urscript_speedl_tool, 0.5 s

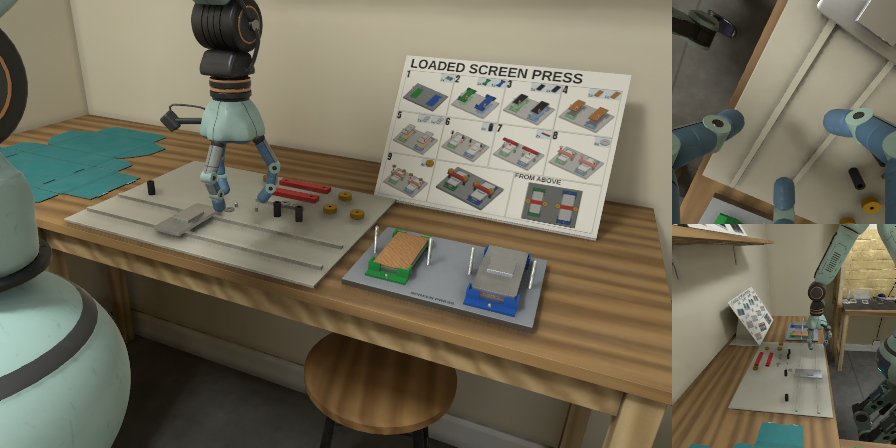R -149 323 792, 0 100 -3, 42 3 91, 67, tips 0 -42 147, 36 21 147, -36 21 147. Base. Camera 424, 1 42 91, 100 -3 0

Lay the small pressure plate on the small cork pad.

speedl(in_tool([0.203, -0.017, 0.063, 0.02, 0.00, -0.02]), a=5)
rq_move(135)
set_thumb([0.000, 0.000, 0.000])
set_index([0.000, 0.000, 0.000])
set_middle([0.000, 0.000, 0.000])
set_base([0.000, 0.000, 0.000])
